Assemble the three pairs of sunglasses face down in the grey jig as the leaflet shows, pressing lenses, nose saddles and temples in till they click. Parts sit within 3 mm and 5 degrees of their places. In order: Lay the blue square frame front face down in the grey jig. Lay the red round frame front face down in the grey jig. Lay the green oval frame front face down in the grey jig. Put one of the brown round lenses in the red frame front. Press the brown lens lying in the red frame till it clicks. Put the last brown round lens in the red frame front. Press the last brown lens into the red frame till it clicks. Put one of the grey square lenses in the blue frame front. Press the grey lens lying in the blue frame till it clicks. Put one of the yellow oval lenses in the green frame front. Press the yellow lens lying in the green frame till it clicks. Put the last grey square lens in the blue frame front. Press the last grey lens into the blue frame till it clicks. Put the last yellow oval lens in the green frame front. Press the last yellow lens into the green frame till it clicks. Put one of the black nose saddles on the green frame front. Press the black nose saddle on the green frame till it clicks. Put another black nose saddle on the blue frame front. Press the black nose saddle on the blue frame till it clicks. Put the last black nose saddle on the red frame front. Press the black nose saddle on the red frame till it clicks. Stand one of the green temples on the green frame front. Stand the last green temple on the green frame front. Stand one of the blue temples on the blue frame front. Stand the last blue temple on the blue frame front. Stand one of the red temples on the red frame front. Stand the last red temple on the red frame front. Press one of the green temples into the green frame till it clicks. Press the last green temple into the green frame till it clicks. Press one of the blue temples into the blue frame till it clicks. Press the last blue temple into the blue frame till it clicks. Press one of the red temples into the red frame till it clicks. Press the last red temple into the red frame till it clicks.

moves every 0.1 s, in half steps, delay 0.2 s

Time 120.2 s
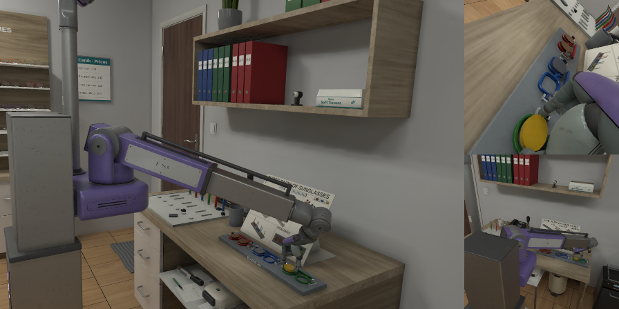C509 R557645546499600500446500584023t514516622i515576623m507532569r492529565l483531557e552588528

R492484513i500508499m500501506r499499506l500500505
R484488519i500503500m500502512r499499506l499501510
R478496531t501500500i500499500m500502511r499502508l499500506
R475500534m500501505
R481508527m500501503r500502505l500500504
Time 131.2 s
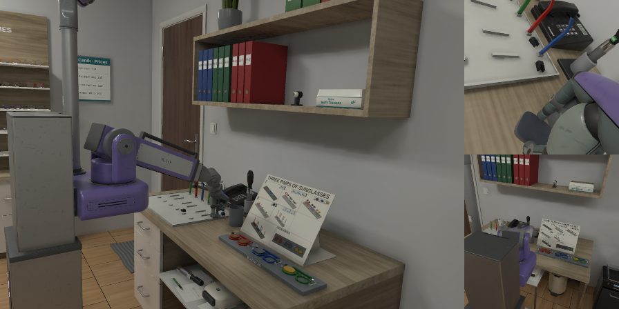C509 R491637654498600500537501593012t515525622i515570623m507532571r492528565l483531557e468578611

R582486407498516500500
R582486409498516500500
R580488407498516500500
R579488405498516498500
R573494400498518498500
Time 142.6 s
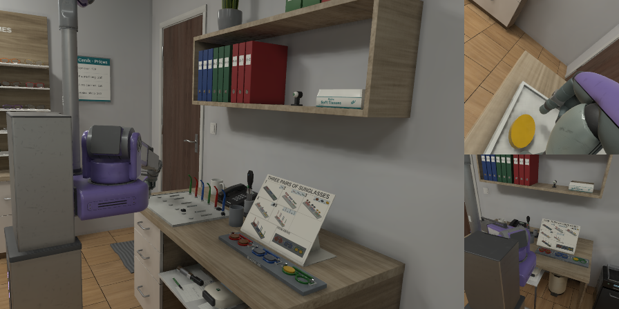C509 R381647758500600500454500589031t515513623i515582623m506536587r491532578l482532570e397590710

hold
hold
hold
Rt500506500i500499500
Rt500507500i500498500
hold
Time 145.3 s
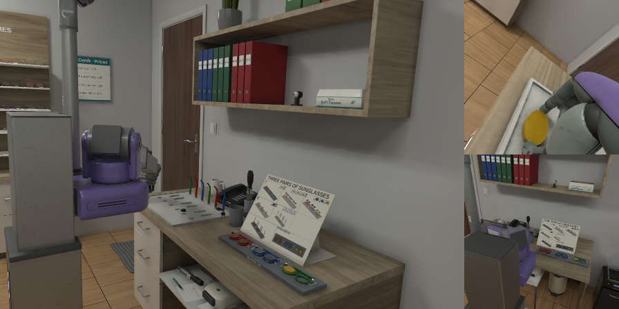C509 R380651757500600500455500589020t515523622i515582623m506534583r491531575l483531566e397593710

Rm500499496r500499496l501499496
R500494498m501499496r500499496l500499496
R503480496t501510498m501499496r500499496
R505468493m500499496r500499496l500501498
R513468484m500499496r500500496
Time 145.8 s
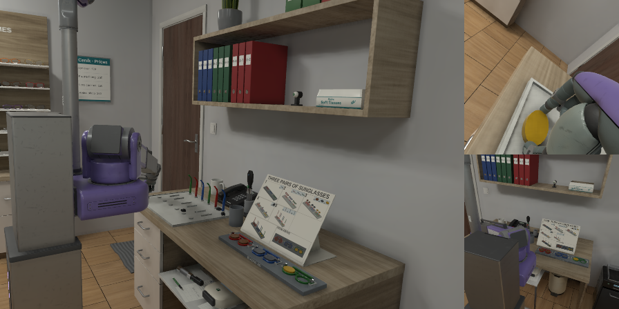C509 R380650757500600500455500589018t515524622i515582623m507532577r491529570l484530560e397592710

R523480472i501490500m500500497r500500496l500501499
R547490446
R568494419t501509498m500501498r500500496
R579494403
R584494399500498500500
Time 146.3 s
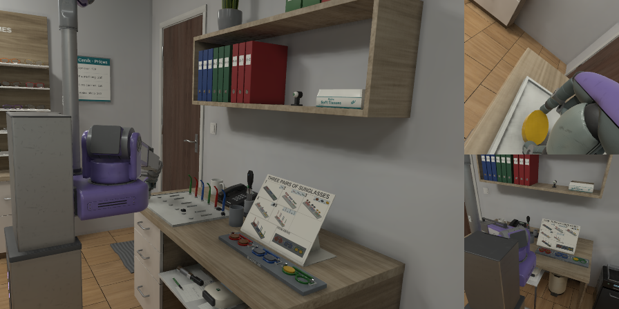C509 R386645750500600500455500589018t515524622i515582623m507532572r492529566l483531557e404588700

R583494401
R583494401498498500500
R583494401
R583494401
R583494401
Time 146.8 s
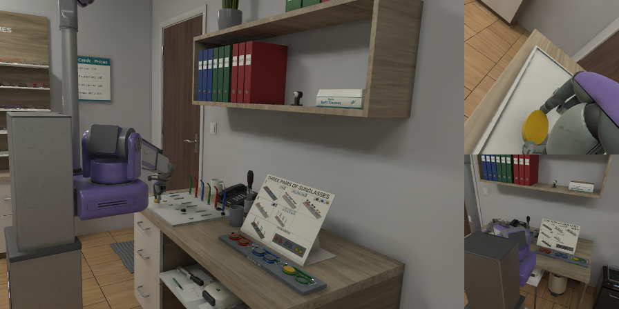C509 R406644726500600501454499589018t515524622i515582623m507532571r492529565l483531557e421586677

R583494401498498500500
R583494401
R583496401
R584496399
R586496400
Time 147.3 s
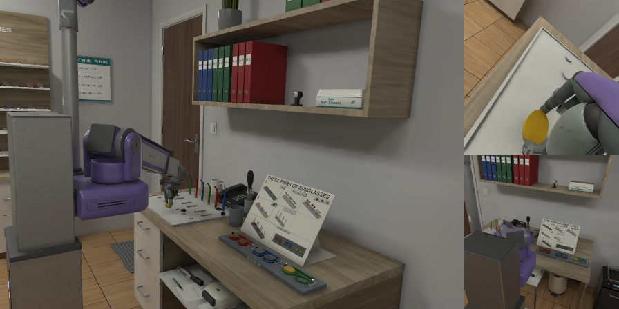C509 R426643703500600500453499588018t515524622i515582623m507532571r492529565l483531557e437584655

R583494401498498500500
R583494401
R583494401
R583496401
R585496402
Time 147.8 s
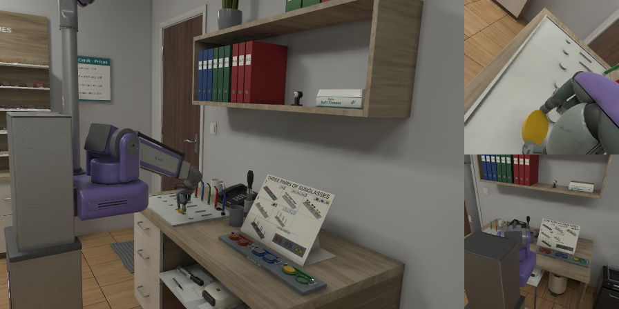C509 R446642679499600500453499588018t515524622i515582623m507532571r492529565l483531557e453583634

R586496400
R585494402498498498500
R585494402
R585494402498498500500
R585496402
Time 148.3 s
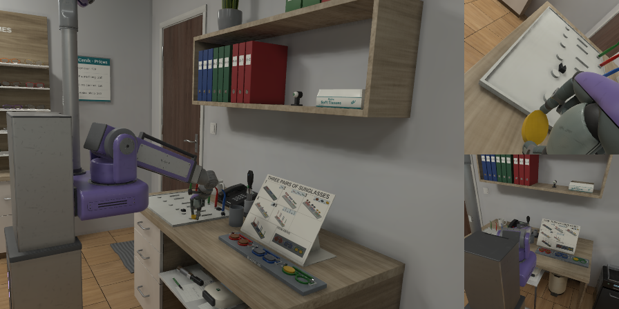C509 R466641655500600501452499588018t515524622i515582623m507532571r492529565l483531557e468582614

R586496400
R586496400
R586494400
R585494402498498500500
R585496402
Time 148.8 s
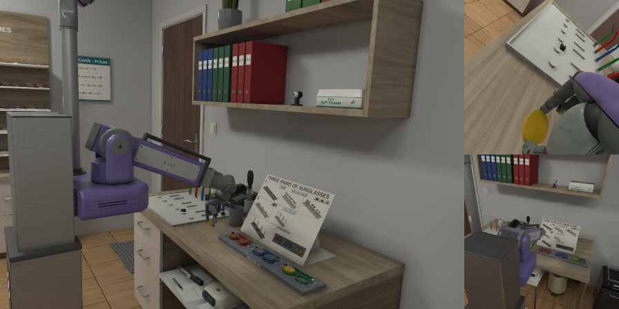C509 R486640631499600501452499587018t515524622i515582623m507532571r492529565l483531557e485581595

R585496402
R586496400
R586496400498498498500
R585496402
R586496400
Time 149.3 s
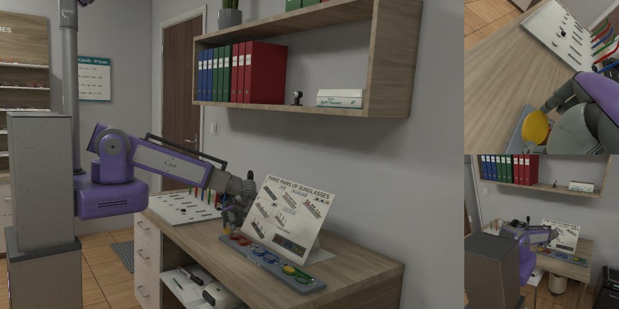C509 R506639608499600501451499587018t515524622i515582623m507532571r492529565l483531557e503581576

R586494400
R586494400496498499500
R586496400
R586496400
R585496402
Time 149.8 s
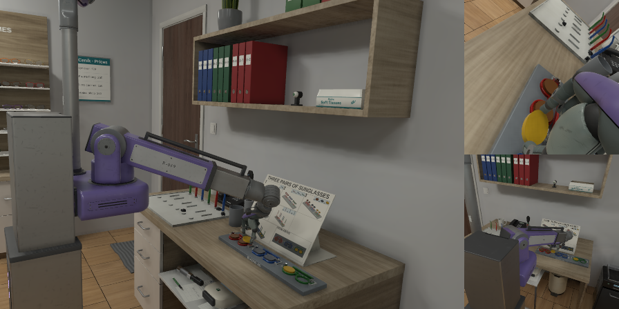C509 R526638584500600501450499587018t515524622i515582623m507532571r492529565l483531557e522581558

R585494402498498500500
R583498401
R582500399
R580506397
R578510398498498500500
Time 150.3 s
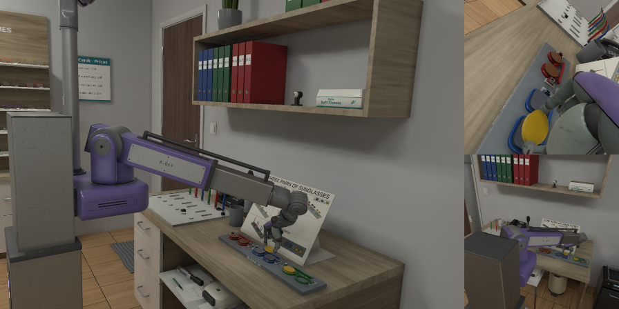C509 R546638560500600500449499586018t515524622i515582623m507532571r492529565l483531557e542581538

R571516399
R567520402498496500500
R551520420
R535516443
R518508471
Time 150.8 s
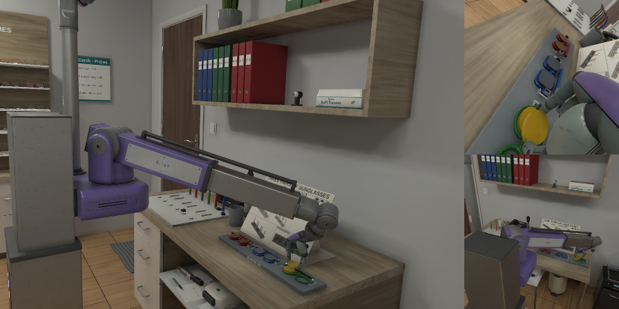C509 R564641536499600500447499585018t515524622i515582623m507532571r492529565l483531557e559585518

R506502489
hold
hold
hold
hold
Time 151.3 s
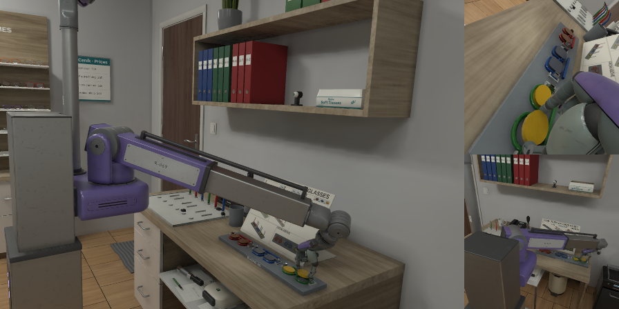C509 R567643531499600499447500585018t515524622i515582623m507532571r492529565l483531557e562586514

R498498502
hold
R498500502
R498500502
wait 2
R498508500500498498500
R498518500
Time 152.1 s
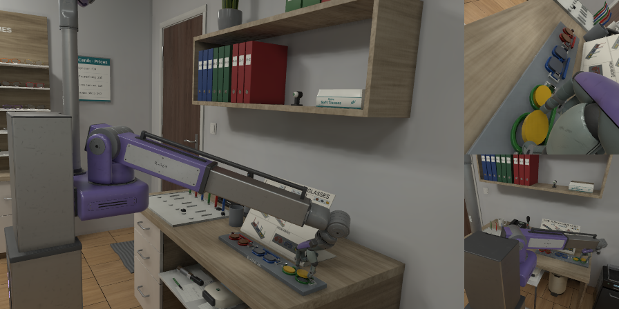C509 R567643531499600499447500585018t515524622i515582623m507532571r492529565l483531557e561587515

R498516500500498500500
hold
hold
R498508500t501507499i501492500m500500499
Rt500502500i500497500m500500499r500500499l501500500
R500510500t500499500i500501500m500500501r500500501l501500500
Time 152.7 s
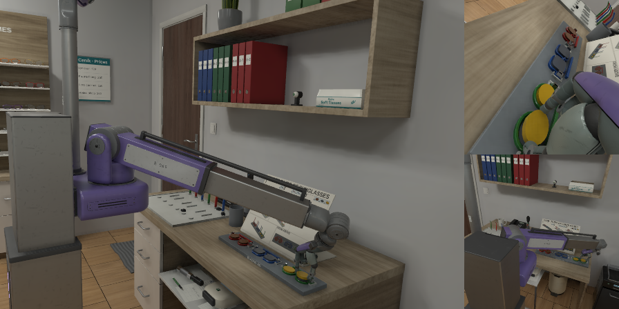C509 R567645531500600499446501584018t515524622i515582623m507532571r492529565l483531557e561588515

Rm500500501r499500500l500500501
Rt501498500r500500499l499500500
R500506502i500499500r500500499
R499496504t501495501i500502500
R497488508t501488501i500506499m500501505r500500503l500500502
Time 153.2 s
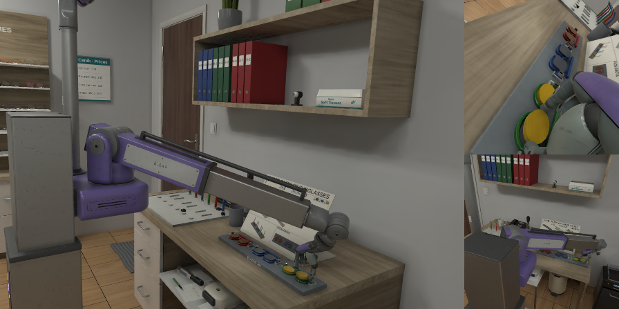C509 R567645531500600499446501584019t514524620i515585623m507532571r492529565l482531556e561588515

R487486518t501481501i500507499m500502509r500501506l501500508
R476488532t500488501i500503500m499502509l500501510
R470494541t500495500i500499500m499502508r500502507l500501509
R472500542m499502507r500502507l500501506
R480510529t500501500i500497501r500501504l500500504
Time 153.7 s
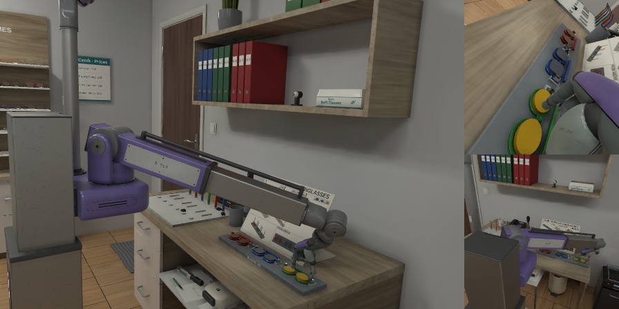C509 R564643535500600499446500584040t515507622i515591622m506534580r492530571l482531564e558586520

R489520516m500501503r500500502l500501503
R495524505r500500501l500501502
R498526500
R498526500
R500526500m500500501
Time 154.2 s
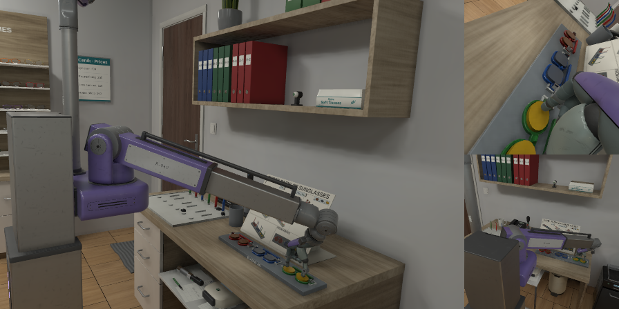C509 R560646540500600499446501584040t515507621i515587622m506536586r492531578l482532570e555588523

R500524500t501502501
R500518500
R500494500
R500470500
R500468500t501503501
